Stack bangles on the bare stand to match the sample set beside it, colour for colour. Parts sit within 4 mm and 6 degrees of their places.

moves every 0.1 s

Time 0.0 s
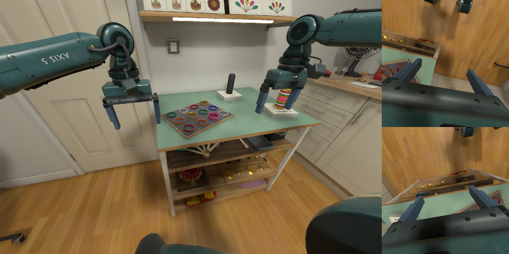C535 R570553353500600500403500476110e607501288 L459558339500600500403500474110e405519288 E485535

hold
R500498500 L500498500
R500494500e500494500 L500494500e500494500
R500487500e500487500 L500488500e500487500
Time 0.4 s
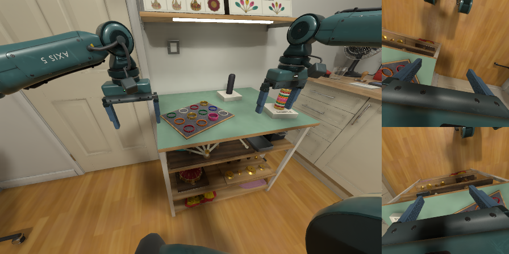C535 R570553353500600500403500476110e607502288 L459557339500600500403500474110e405520288 E485535

R500481500e500481500 L500482500e500481500
R500476500e499478500 L500476500e500478500
R500473500e499477500 L500473500e501476500
R500476500e500478500 L500475500e501477500
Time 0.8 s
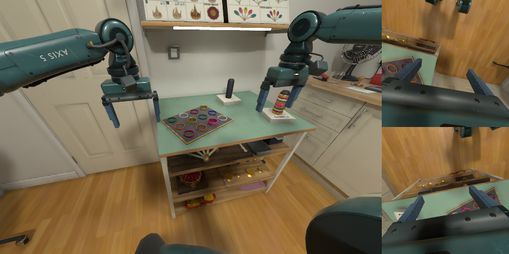C535 R570551353500600500403500476110e606502288 L459556339500600500403500474110e405520288 E485535

R500478500e500478500 L500477500e500478500
R500478500e500477500 L500478500e500478500
R500478500e500477500 L500478500e500478500
R500478500e500477500 L500478500e500478500
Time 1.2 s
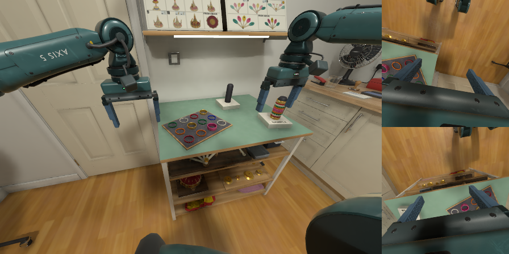C535 R570551353500600500403500476110e606502288 L459556339500600500403500474110e405520288 E485535

R500479500e500478500 L500478500e500478500
R500479500e500479500 L500479500e500478500
R500479500e500479500 L500479500e500478500
R500478500e500479500 L500479500e500479500
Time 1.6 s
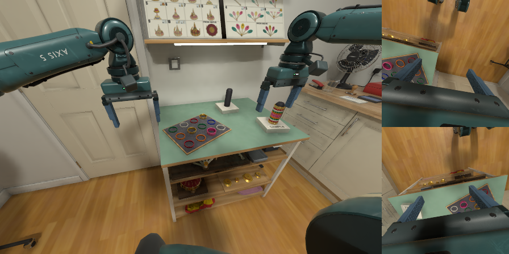C535 R570552353500600500403500476110e606502288 L459556339500600500403500474110e405520288 E485535

R500479500e500479500 L500479500e500479500
R500480500e500479500 L500480500e500480500
R500480500e500479500 L500480500e500479500
R500481500e501480500 L500481500e499480500
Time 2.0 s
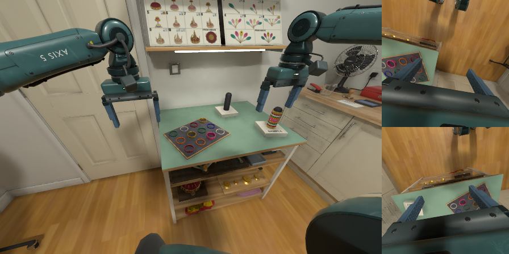C535 R570552353500600500403500476110e606502288 L459556339500600500403500474110e405520288 E485535

R500485500e502481501 L500485500e498481500
R500491500e501487500 L500491500
hold
hold
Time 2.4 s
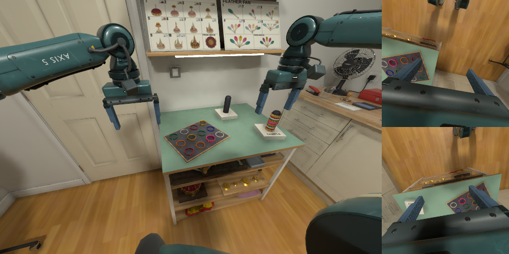C535 R570554353500600500403500476110e607501288 L459558339500600500403500474110e405519288 E485535

hold
hold
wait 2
R503500500
R508501500501498500500
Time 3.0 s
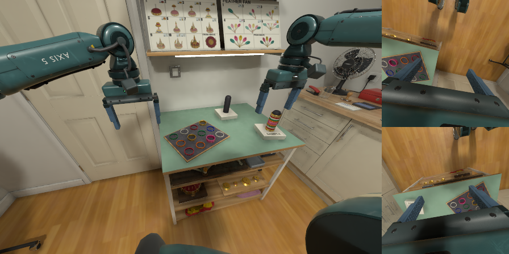C535 R571553353500600500403500476110e607501288 L459558339500600500403500474110e405519288 E485535

R514503500502497499500
R519505499503495499500e510505490
R525508498503493499500e512507487
R529510498503491498500e515511485
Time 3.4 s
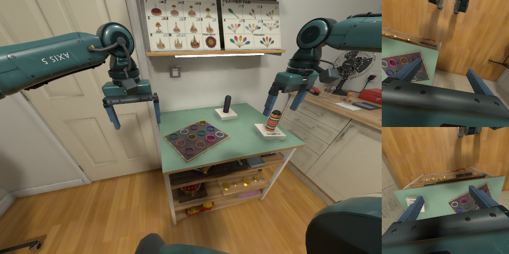C535 R577555353501600503405502470110e611504283 L459558339500600500403500474110e405519288 E485535

R531514497504490498500e517516485
R531518497504487498500e519520484
R530522496504484498500e519524484
R527526496503482497500e518528486
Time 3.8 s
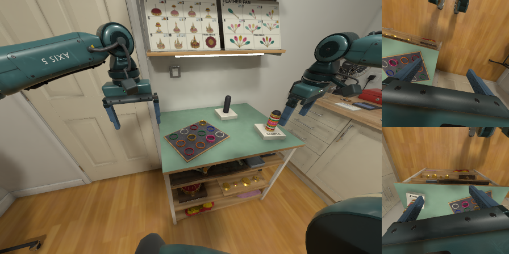C535 R591563351502600509412507452110e619513277 L459558339500600500403500474110e405519288 E485535

R521531497503479497500e516531489
R514534499504475497500e514534491
R506537502505471496500e512537494
R497538506505468495500e509541500
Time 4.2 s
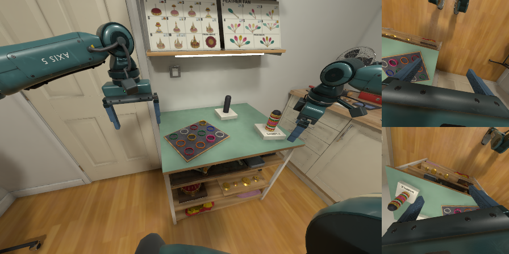C535 R598576351502599516435514425110e625527273 L459558339500600500403500474110e405519288 E485535

R487537509505464494500e505541506
R478535513506461493500e502539511
R468531516508458491500e498540516
R459525520510456489500e493537521
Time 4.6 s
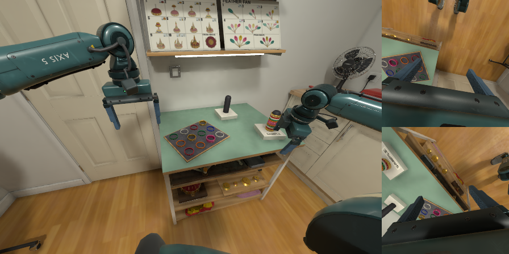C535 R589591356501597525486525404110e626544277 L459558339500600500403500474110e405519288 E485535

R452518522511454487500e488531526
R446510522513454486500e485524528
R441504521514455485500e483520529
R439497519515456484500e481515530
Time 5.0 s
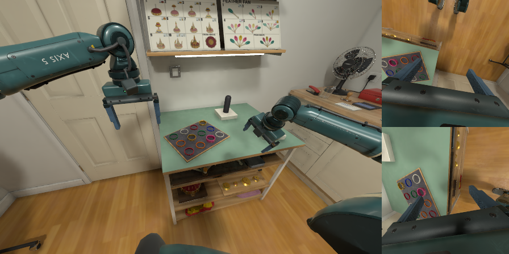C535 R567597365497591541552536423110e620555288 L459558339500600500403500474110e405519288 E485535

R440491516516458483500e479510530
R441488513517460482500e480504528
R443484509517463482500e478500528
R448482506516467483500e481498524
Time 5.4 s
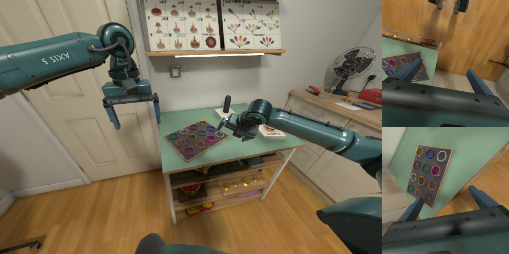C535 R542592371491581558592528475110e611558301 L459558339500600500403500474110e405519288 E485535

R454483504515472485500e482495521
R461484502514476486500e485494517
R467485500513480488500e487494514
R474488499510484491500e490495510
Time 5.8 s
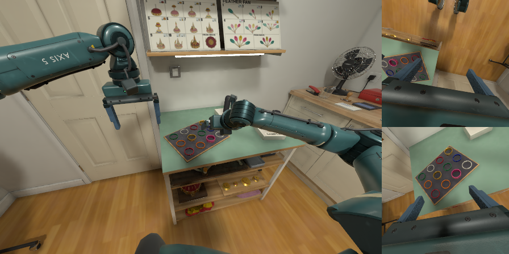C535 R525585373484571569599509514110e604556309 L459558339500600500403500474110e405519288 E485535

R481491498507488493500e491496508
R489494499505493495500e494498505
R495498499e498500502
Re501499500
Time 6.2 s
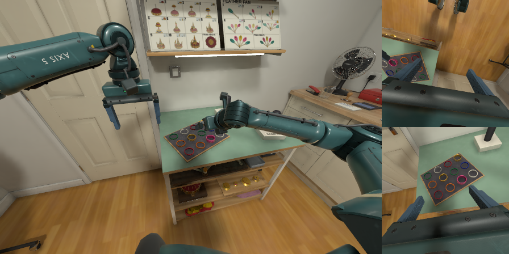C535 R519582372481567572597500526110e602555311 L459558339500600500403500474110e405519288 E485535

R500501500
hold
hold
B500499501
B501496503
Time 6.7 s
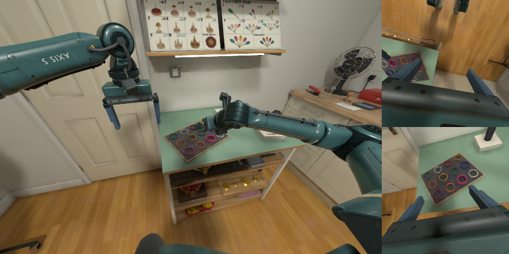C535 R519583372481567572597500526110e602554311 L459558339500600500403500474110e405519288 E485535

B501493505
B502490508
B503487511
B504483514
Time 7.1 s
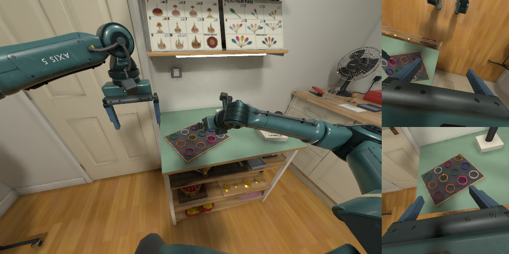C535 R519582372481567572597500526110e602554311 L459558339500600500403500474110e405519288 E485535

B504479516
B504477518
B505474521
B506472523
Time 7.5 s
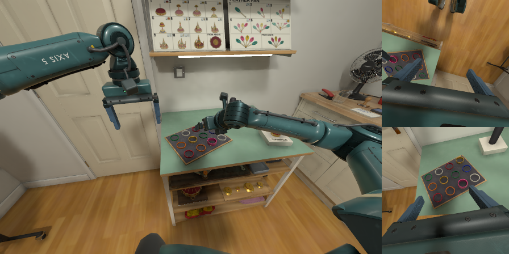C535 R519582372481567572597500526110e602554311 L459558339500600500403500474110e405519288 E485535

B506469525
B507468526
B507466528
B508464529
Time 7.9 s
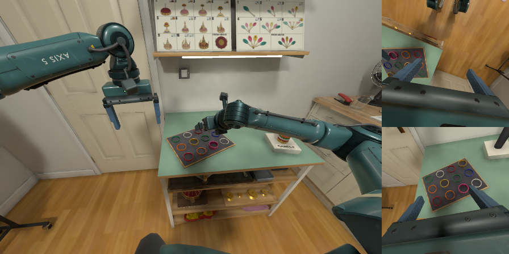C535 R519582372481567572597500526110e602554311 L459558339500600500403500474110e405519288 E485535

B508462530
B508461531
B508460533
B508460533
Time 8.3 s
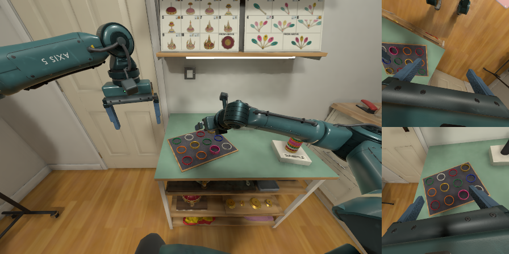C535 R519583372481567572597500526110e601554311 L459558339500600500403500474110e405519288 E485535

B509459533
B509460532
B509460532
B508460532
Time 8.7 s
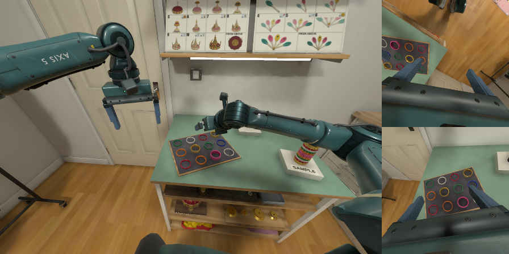C535 R519583372481567572597500526110e601554311 L459558339500600500403500474110e405519288 E485535

B508460532
B508462531
B508464530
B508465528
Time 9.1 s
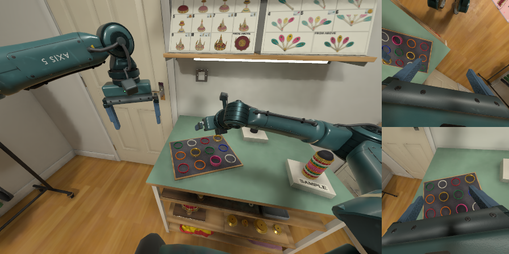C535 R519583372481567572597500526110e601554311 L459558339500600500403500474110e405519288 E485535

B507467526
B506469525
B505472523
B505474521
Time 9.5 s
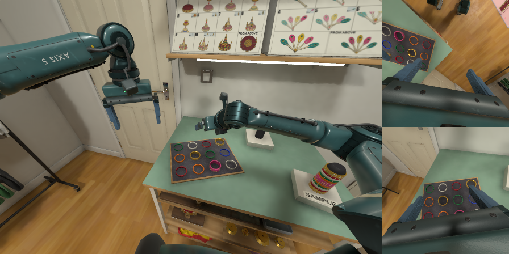C535 R519583372481567572597500526110e601554311 L459558339500600500403500474110e405519288 E485535

B505477518
B504480516
B503483514
B503486512
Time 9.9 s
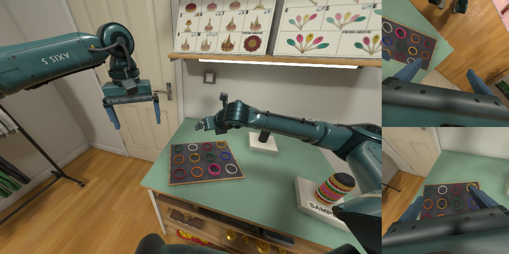C535 R519583372481567572597500526110e601554311 L459558339500600500403500474110e405519288 E485535

B502489509
B502492506
hold
hold
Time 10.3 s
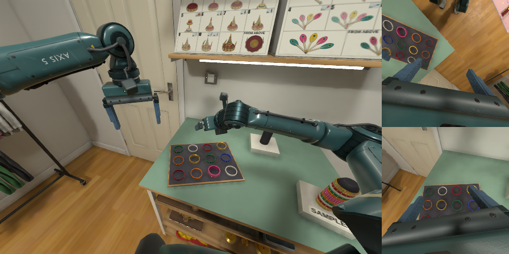C535 R519583372481567572597500526110e601554311 L459558339500600500403500474110e405519288 E485535

hold
hold
hold
E498501
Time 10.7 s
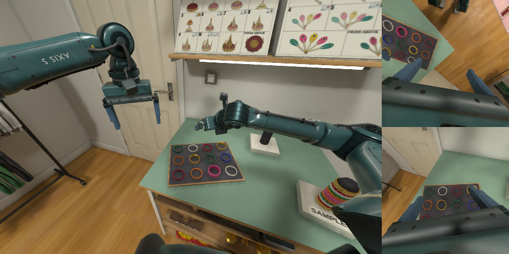C535 R519583372481567572597500526110e601554311 L459558339500600500403500474110e405519288 E485535

E481507
E453516
E425526
E413530
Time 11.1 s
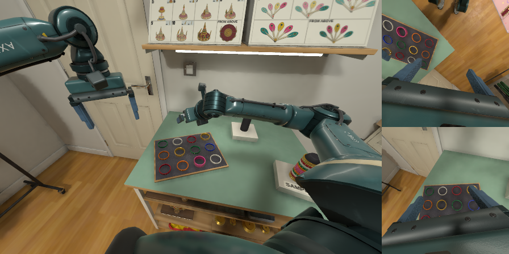C539 R492581374467567567590500544110e584553330 L439557330500600500410500456110e396518269 E474539

E425526
hold
hold
hold
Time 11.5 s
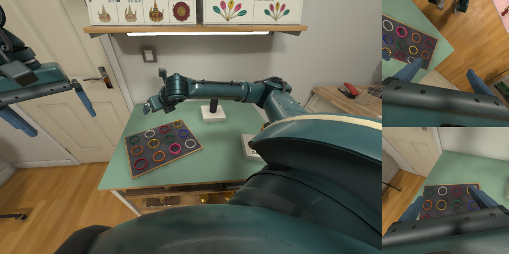C543 R463580371454567559579500562110e563552347 L421555316500600500421500439110e391517248 E462543

hold
hold
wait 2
R498511499500499500464
R495524499
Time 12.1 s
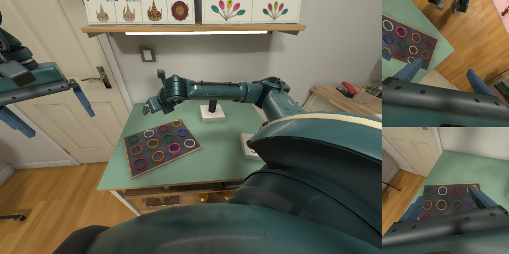C543 R462583370454567558578500563102e562553347 L420555316500600500421500438110e391517248 E462543

R492539498500498500500
R489548498500498500500
R487554497500497500500
R486555496500497500500
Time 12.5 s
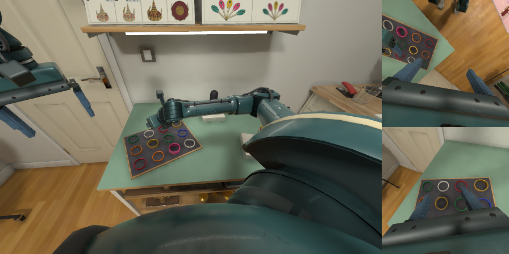C543 R457603369452567556576500565074e559561346 L420555316500600500421500438110e391517248 E462543

R482554496500496500500
R478549495500496501500
R478537494500496501500
R481524494500496500500
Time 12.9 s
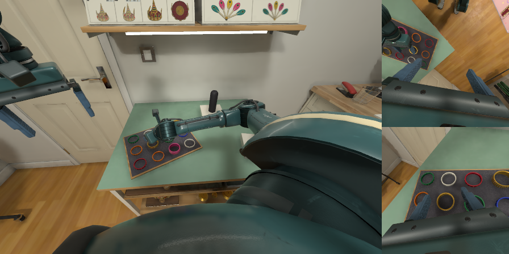C543 R449622367448567554572500569074e552570344 L420555316500600500421500438110e391517248 E462543

R489511497
R496503499
hold
hold
hold
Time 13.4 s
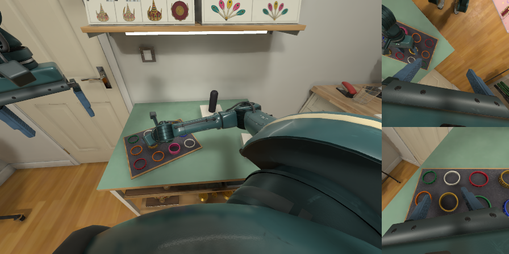C543 R447623367448567553571500570074e549572344 L420555316500600500421500438110e391517248 E462543

R500510501
R500521500
R501527499
R500523500
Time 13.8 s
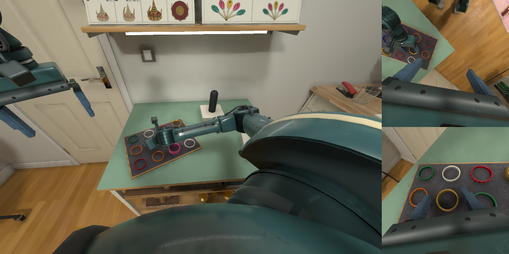C543 R447631367448567553571500570074e549575343 L420555316500600500421500438110e391517248 E462543

R500517500
R500510500
R501504500
hold
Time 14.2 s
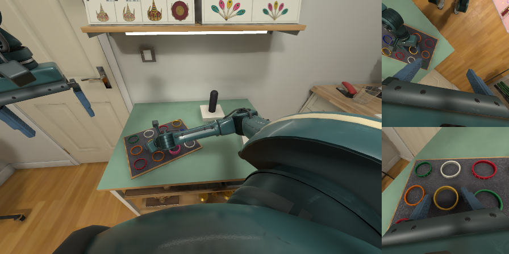C543 R447635366448567553571500570074e548577342 L420555316500600500421500438110e391517248 E462543

R500500500
R500500500500500500480
hold
hold
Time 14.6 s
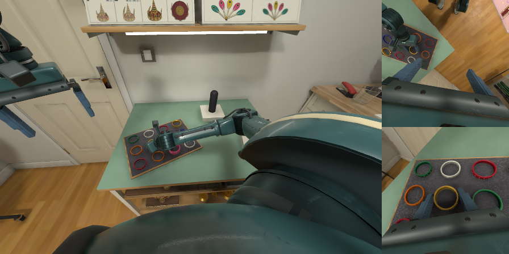C543 R447635366448567553571500570058e548577342 L420555316500600500421500438110e391517248 E462543

hold
hold
hold
R500489501
R502477502
